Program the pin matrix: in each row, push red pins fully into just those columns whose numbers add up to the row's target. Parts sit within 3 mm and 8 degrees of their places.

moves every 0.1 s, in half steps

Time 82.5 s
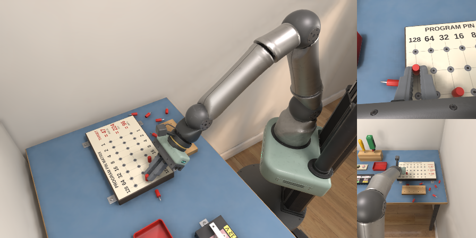C544 R482659350439570461446500584010e584570412

R500526500
R500518500
R500506500
R500500500
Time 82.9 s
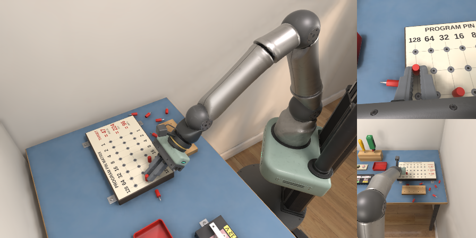C544 R482659350440570462446500584010e584570412

R500498500
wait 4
R502498500
hold
hold
R502498500500500500510
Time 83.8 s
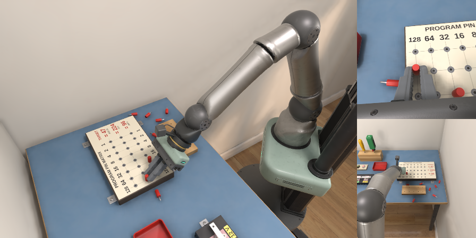C544 R482659350440571462446500584010e584570412

R502498500500500500508
hold
R500500500
R503480505501500496500
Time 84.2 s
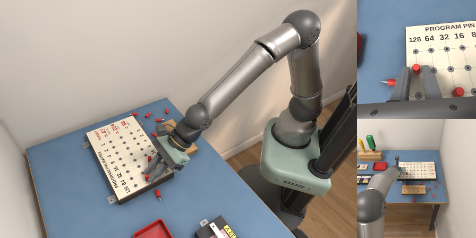C544 R483659350440571462446500584018e584570412

R506446511504500493500
R518436530512500480500
R536460554525502460500
R546482575533502450530
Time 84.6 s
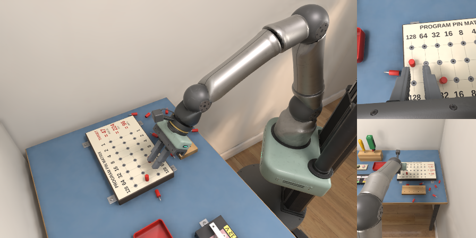C544 R487649357453583470447500585018e589567414

R551496580534502446500
R551510582534502444500
R549528578534502444500
R538548561527502457500
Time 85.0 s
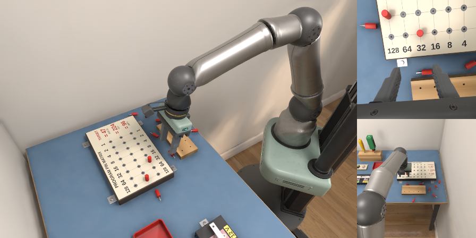C544 R498650374490599494448500585048e584570413

R520568533515500479500
R506564511506500491500
R502536502
R500512500500500500500
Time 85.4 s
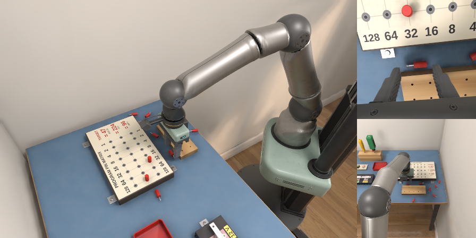C544 R500662379500600500448500585048e579573412

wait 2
R500500500
hold
R500502500
hold
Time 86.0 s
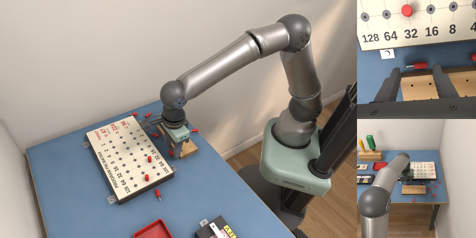C544 R500662379500600500448500585048e579573412

hold
hold
R500506500500498500500
R500512500500496500500
R498518500
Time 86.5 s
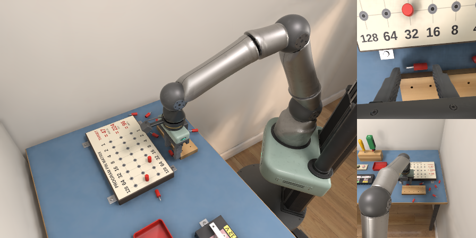C544 R500664379500600500446500584048e578573412

R498522500
R500524500
R502520500
R500512500
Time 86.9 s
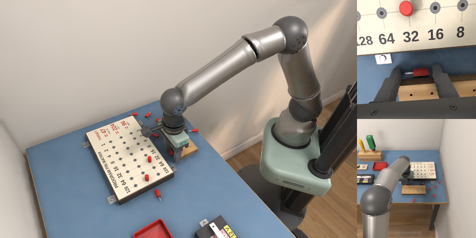C544 R500668379500600500446500584048e577574411

hold
hold
R500500500500500500482
hold
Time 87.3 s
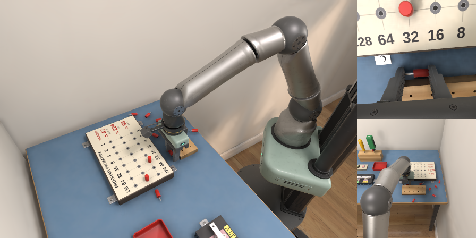C544 R500669379500600500446500584035e577574411

hold
hold
R500500500500500500493
R500500500500500500504
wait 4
R502460498
R505418497500496500500
R522402490500484500500
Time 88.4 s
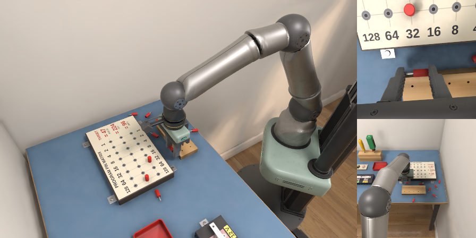C544 R501660378500600500445500584035e580572412

R541412480500470500500
R566442469500456500500
R577488463500446498500
R570540466500450498500
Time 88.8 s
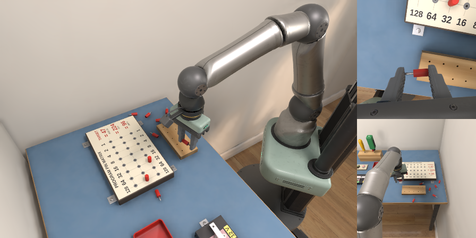C544 R513648372500600500422500563035e590567415

R552578474500462500500e512496490
R527590487500480500500
R509580496
R500554500
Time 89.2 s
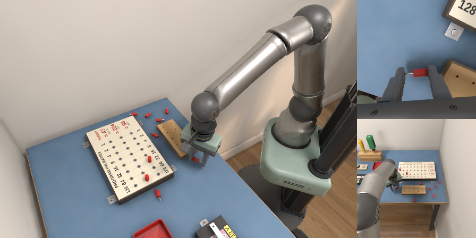C544 R521665369500600500412500548035e590567412

R500524500
R502506500
R500502500
hold
hold
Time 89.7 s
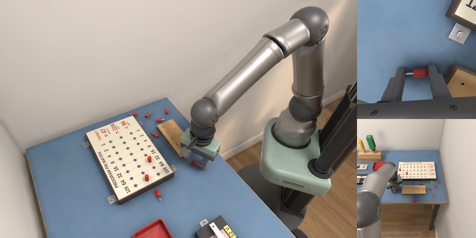C544 R521669369500600500412500548035e588568412

R500500500500500500510
hold
hold
hold
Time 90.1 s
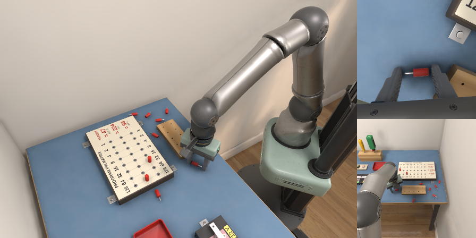C544 R521669369500600500412500548045e588568412

R500492500
R500458500502504498500
R500424500505512497500
R500422502515536489500
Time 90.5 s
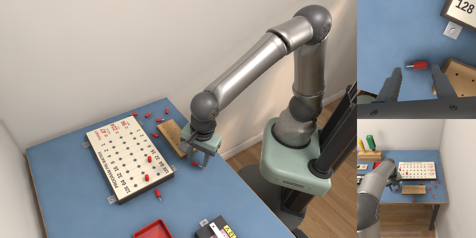C544 R521660369501600502414500552045e591567413

R498442502522560480481
R496468499524572472500
R498482502523574468500
R498492502519574465500
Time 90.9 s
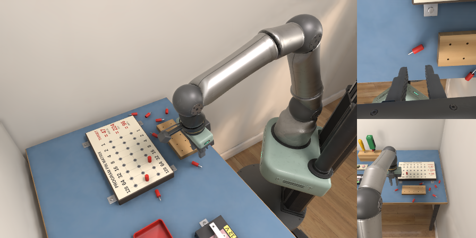C544 R520651369524596513450501586026e582572406

R498498502514576464500
R497502504508576463500
R498504502502574462500
R498510502497574463500
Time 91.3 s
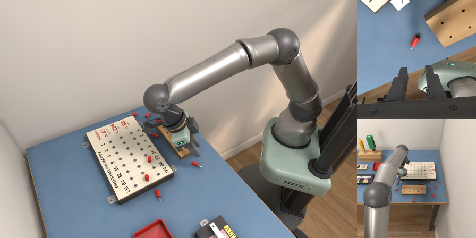C544 R520650369553585497505501600026e570581405

R498518502493572464500
R498538502492556472500
R498552502493536484500
R500540500495518493500e492508500
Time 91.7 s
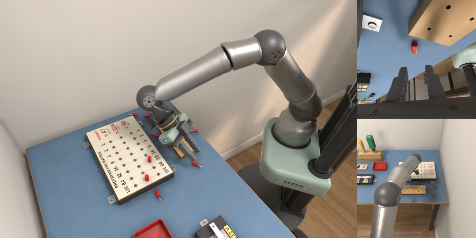C544 R519658370562572468546500589026e564584411

R500516500
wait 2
R500500500
hold
R500502500
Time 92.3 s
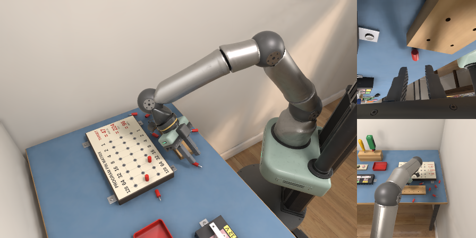C544 R519660369562571466548500588026e564584410

R500516500
R500528500500502500500
R500530500
R500524500
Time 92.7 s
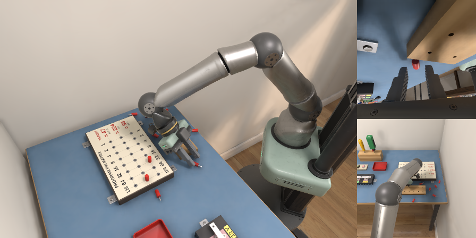C544 R519665369562571466549500587026e563586410

R500514500
R500504500
hold
R500500500500500500474
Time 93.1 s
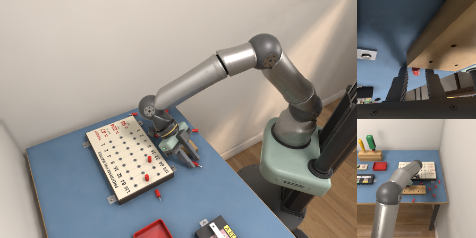C544 R519667369562571466549500587026e562586409

hold
hold
hold
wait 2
R498458500502500502500
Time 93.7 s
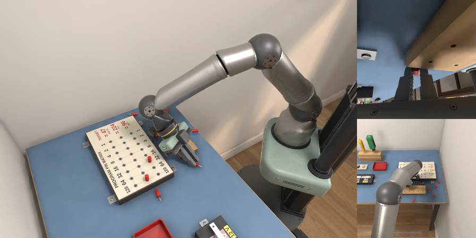C544 R519666370562571466549500587010e562586409

R493418496504502509500
R479412494517510528500
R459432490530518545500
R452454486540522555500
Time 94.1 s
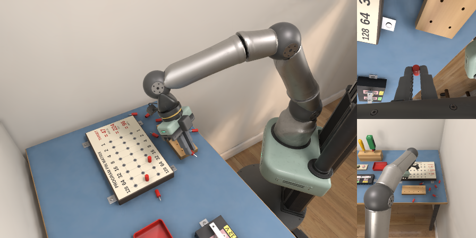C544 R513649368539588474557500582010e573578409

R446474485545522560500
R444486486549522559500
R444494486551524558500
R444500486554524556500
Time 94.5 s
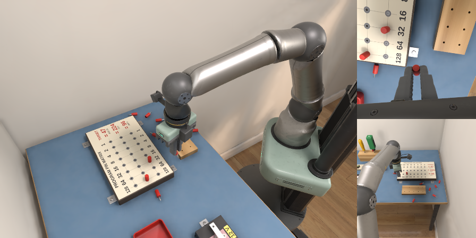C544 R501646365495600506571499571010e584573400

R444502486558524555500
R442510484561524551500
R444516484560522547500
R458532487550518537500
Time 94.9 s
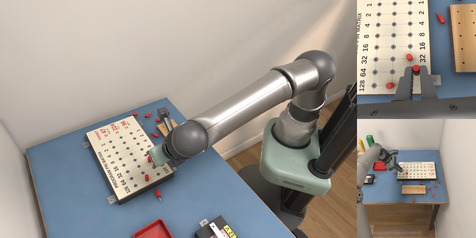C544 R489648361466580549582500557010e586582381

R471544492536512526500
R484536497518506512500
R496518499505502503500
hold
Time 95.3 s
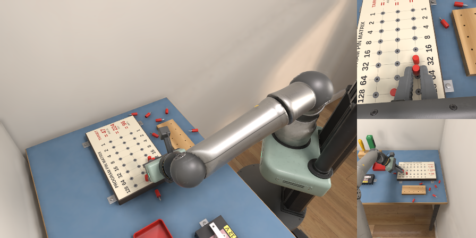C544 R486654361462571560584500554010e584591371

R500504500
hold
hold
R502504500
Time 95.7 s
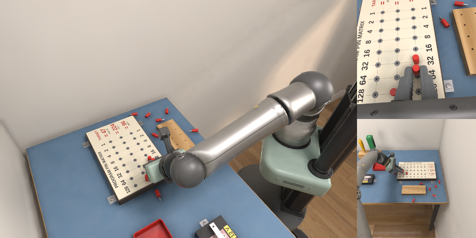C544 R486654361462571560584500554010e584591371

R502510500
R502516500
R500520500
R500528500
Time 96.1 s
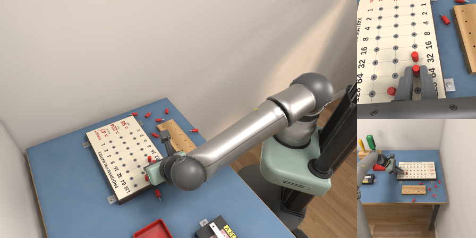C544 R486657361462570560584500554010e584592371

R500536500
R500532500
hold
R500512500
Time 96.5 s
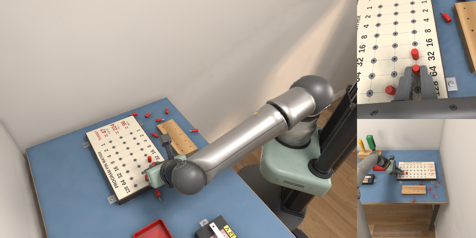C544 R486659361461569560584501554010e584593369

R500500500
R500498500
hold
hold
R502498500500500500510
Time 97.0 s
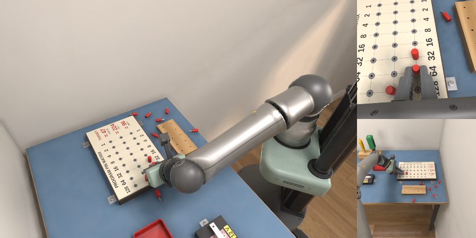C544 R486659361462571560584500554010e584593370

R502498500500500500508
R500498500
hold
R500484498496500497500
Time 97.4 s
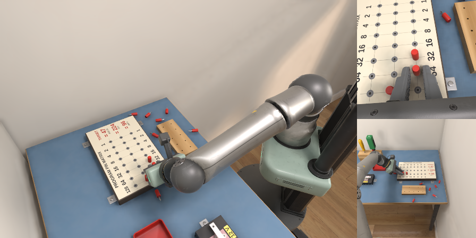C544 R486659361462571560584500554018e584593370

R502456492489502494500
R504448480473504484500
R507468465453508472500
R507488455442510466508
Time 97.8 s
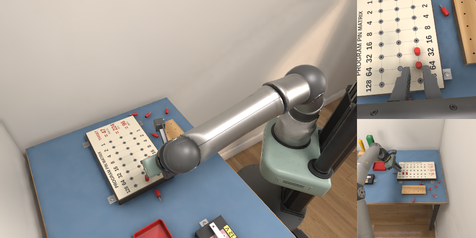C544 R487651356473585545586500551018e580589377

R508498451436510464500
R510508451434510466500
R508518453434510466500
R507536458446508473500
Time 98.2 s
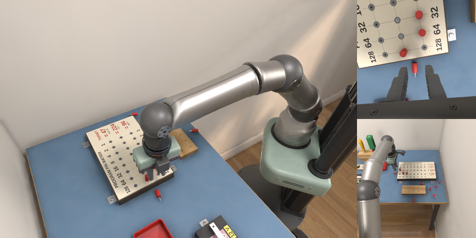C544 R489652346500600500590500544026e569590388

R503556476466506485500
R505554487483504492500
R501532496
hold
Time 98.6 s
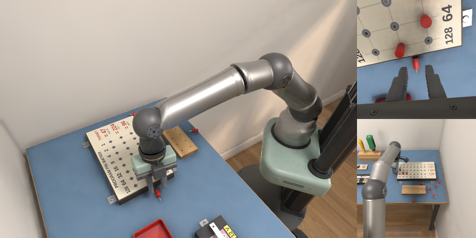C544 R490661342507599485591500541026e566591391

R500502502
hold
R500500500
hold
R500508500
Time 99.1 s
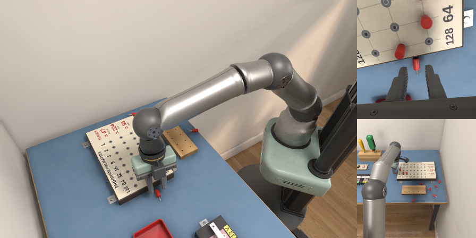C544 R490662342507599484591500541026e566591391

R500522500
R500530500500502500500
R500530500
R500520500
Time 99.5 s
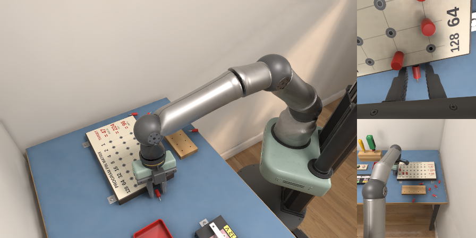C544 R490668342507599484591500541026e565592391

hold
hold
R500500500500500500474
hold
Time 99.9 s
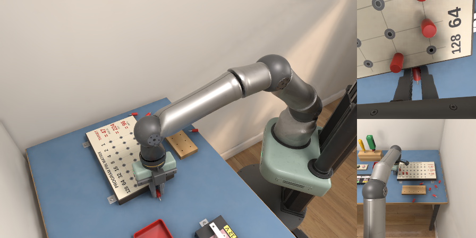C544 R490668342507599484591500541011e565592391

hold
hold
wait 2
R500468500
R501440496500496500500
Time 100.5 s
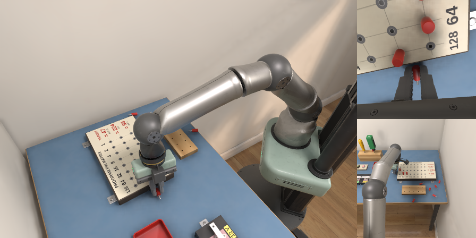C544 R490663342507599484591500541010e566591391

R502454482500484500500
R501490467500472500500
R501528476500478500500
R502548490
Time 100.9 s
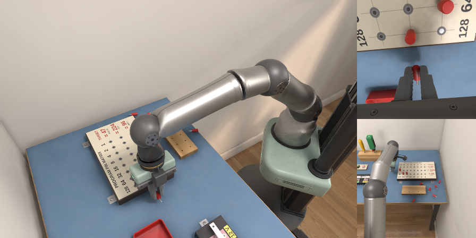C544 R490664337509599486584500554010e564594389

R500542498
R500522500
hold
hold
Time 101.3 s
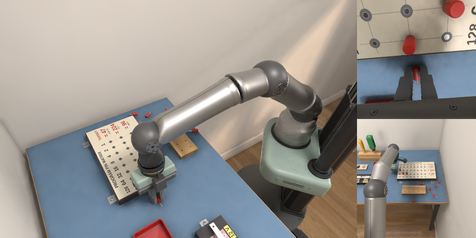C544 R490668337509598485584500554010e563595389

hold
R500500500500500500512
hold
hold
